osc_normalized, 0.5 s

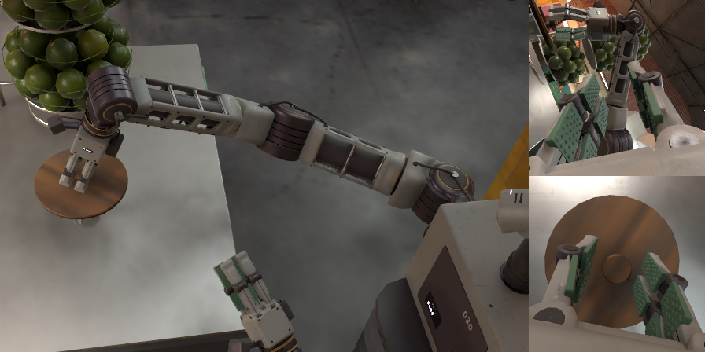R 770 -368 162, 31 -11 -94, -34 -94 0, 54. L 510 -114 164, 42 -79 45, -14 43 89, 36. Camera 683 498 1190, -20 -61 -77, -98 18 11

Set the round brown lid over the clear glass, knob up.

[-0.243, -0.041, 0.462, 0.000, 0.000, 0.000, 0.03, 0.001, 0.002, 0.000, 0.000, 0.000, 0.000, 0.36]
